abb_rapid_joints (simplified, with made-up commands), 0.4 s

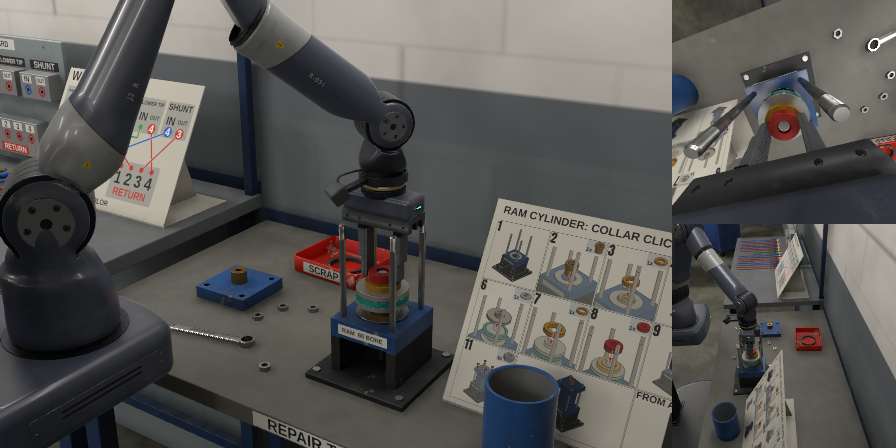R joints 39 38 90 0 52 -40, 407 -283 168, 0 0 -100, 0 100 0, 41. Torso joints 561. Base. Camera -528 -850 665, 77 53 -36, 57 -82 -2
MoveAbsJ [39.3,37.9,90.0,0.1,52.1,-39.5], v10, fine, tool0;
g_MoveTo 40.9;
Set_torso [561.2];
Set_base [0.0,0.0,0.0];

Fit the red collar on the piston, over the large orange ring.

MoveAbsJ [39.2,38.9,90.4,0.1,50.7,-39.5], v20, fine, tool0;
g_MoveTo 26.9;
Set_base [0.0,0.2,0.0];
